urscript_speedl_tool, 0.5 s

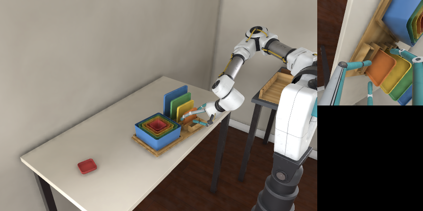R 189 791 1133, -46 73 50, -50 -68 54, 85, tips 0 -2 198, 63 36 199, -63 36 200. Base. Camera 844, 0 53 85, 100 -1 0

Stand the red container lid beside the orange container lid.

speedl(in_tool([0.001, -0.008, -0.032, 0.00, 0.00, 0.00]), a=5)
rq_move(133)
set_thumb([0.000, 0.000, 0.000])
set_index([0.000, 0.000, 0.000])
set_middle([0.000, 0.000, 0.000])
set_base([0.000, 0.000, 0.000])
